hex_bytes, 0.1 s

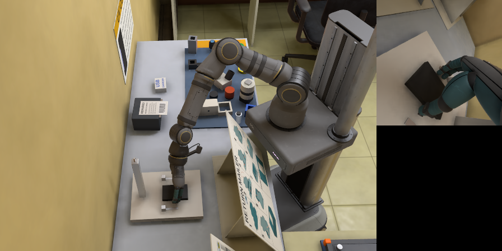R -76 1186 701, -23 97 0, 5 1 -100, 68, tips 13 -1 105, 18 79 106, 3 80 106. Base. Camera 1225, -2 76 64, 100 3 0

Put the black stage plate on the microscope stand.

7D97977C28147F483B2AC80080D8008008008007FF7EA801800800800
